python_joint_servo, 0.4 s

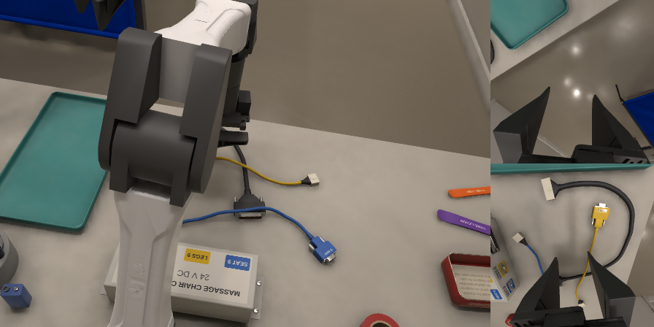R joints 32 26 81 74 87 74, 349 -60 85, -4 3 -100, 67 74 -1, 52. L joints 1 21 78 77 90 -1, 399 295 128, 8 0 -100, 4 100 0, 75. Camera 29 -432 628, 51 39 -77, 70 -71 11
right.servo_j([0.559, 0.461, 1.406, 1.297, 1.524, 1.294])
right.gripper.move(0.052)
left.servo_j([0.016, 0.359, 1.362, 1.343, 1.569, -0.020])
left.gripper.move(0.075)

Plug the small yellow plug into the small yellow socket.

right.servo_j([0.719, 0.559, 1.325, 1.282, 1.525, 1.715])
